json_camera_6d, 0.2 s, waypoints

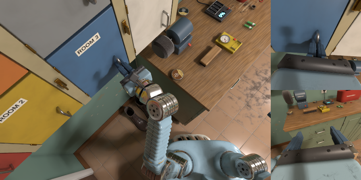R 662 87 783, -43 -70 57, 85 -53 -1, 94. L -55 -92 619, -61 -63 48, 76 -63 13, 8. Camera 1781, -11 -33 -94
{"right": {"position": [0.662, 0.087, 0.783], "rotation": [-0.307, -0.475, -0.825, 0.848, -0.530, -0.011], "gripper": 0.094}, "left": {"position": [-0.055, -0.092, 0.619], "rotation": [-0.218, -0.444, -0.869, 0.763, -0.633, 0.132], "gripper": 0.008}}

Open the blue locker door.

{"right": {"position": [0.662, 0.087, 0.783], "rotation": [-0.308, -0.474, -0.825, 0.848, -0.530, -0.011], "gripper": 0.094}, "left": {"position": [-0.047, -0.078, 0.615], "rotation": [-0.204, -0.440, -0.874, 0.794, -0.597, 0.116], "gripper": 0.006}}
